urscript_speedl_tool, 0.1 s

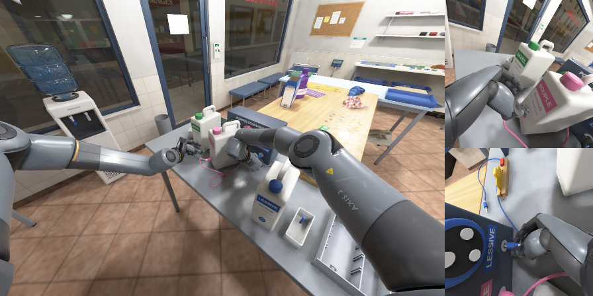R 189 546 579, 33 48 81, 55 60 -58, 3, tips 17 33 126, 25 58 123, 6 48 118, -13 40 67. L -107 458 555, 76 51 41, 52 -8 -85, 34, tips 18 -21 124, 26 -72 124, 6 -72 124, -13 -40 66. Base. Camera 1475, 0 63 77, 100 0 0

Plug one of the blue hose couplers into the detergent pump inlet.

speedl(in_tool([0.017, 0.001, 0.029, 0.00, 0.00, 0.00]), a=5) # right
rq_move(255) # right
set_thumb([0.000, 0.000, 0.000]) # right
set_index([0.000, 0.000, 0.000]) # right
set_middle([0.000, 0.000, 0.000]) # right
set_ring([0.000, 0.000, 0.000]) # right
speedl(in_tool([0.000, 0.000, 0.000, 0.00, 0.00, 0.00]), a=5) # left
rq_move(164) # left
set_thumb([0.000, 0.000, 0.000]) # left
set_index([0.000, 0.000, 0.000]) # left
set_middle([0.000, 0.000, 0.000]) # left
set_ring([0.000, 0.000, 0.000]) # left
set_base([0.000, 0.000, 0.00])
